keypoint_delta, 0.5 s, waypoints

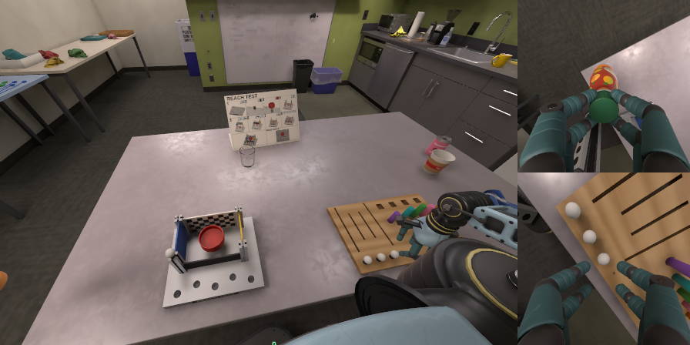R 469 573 246, -1 100 0, 34 0 94, 34, tips 19 -25 131, 19 25 131, -19 25 131, -19 -25 131. L -613 280 110, 0 100 0, 28 0 96, 16, tips 19 16 130, 19 -16 130, -19 -13 130, -19 12 130. Base. Camera 1426, 0 70 71, 100 0 0

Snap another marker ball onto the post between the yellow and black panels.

R509524496504500504500500496t500500500i500501500m500499500r500500500 L500498500495500486504500515t499475487i507536476m508528483r508471483 B500500500
